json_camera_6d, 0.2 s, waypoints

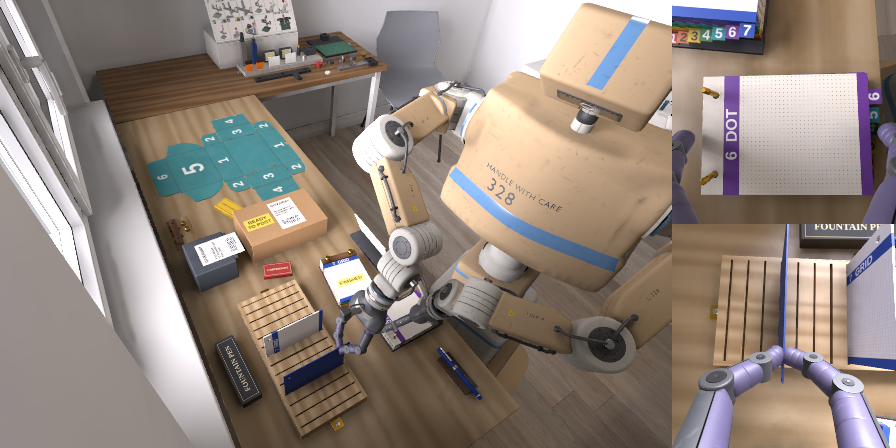R 13 265 862, -47 76 45, -51 -65 57, 0, tips 0 -6 146, 0 5 145. L 180 235 1011, -30 34 89, 85 -33 41, 126, tips 0 87 137, 0 -85 139. Base. Camera 914, 7 -69 -72
{"right": {"position": [0.013, 0.265, 0.862], "rotation": [-0.725, -0.036, -0.688, -0.508, -0.647, 0.569], "gripper": 0.000, "thumb": [0.000, -0.006, 0.146], "index": [0.000, 0.005, 0.145]}, "left": {"position": [0.180, 0.235, 1.011], "rotation": [-0.435, -0.879, 0.196, 0.850, -0.329, 0.411], "gripper": 0.126, "thumb": [0.000, 0.087, 0.137], "index": [0.000, -0.085, 0.139]}, "base": [0.000, 0.000, 0.000]}

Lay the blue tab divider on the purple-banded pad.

{"right": {"position": [0.013, 0.264, 0.862], "rotation": [-0.725, -0.036, -0.688, -0.507, -0.648, 0.568], "gripper": 0.000, "thumb": [0.000, 0.021, 0.128], "index": [0.000, -0.030, 0.119]}, "left": {"position": [0.180, 0.235, 1.011], "rotation": [-0.435, -0.879, 0.196, 0.850, -0.329, 0.411], "gripper": 0.126, "thumb": [0.000, 0.091, 0.134], "index": [0.000, -0.090, 0.136]}, "base": [0.000, 0.000, 0.000]}
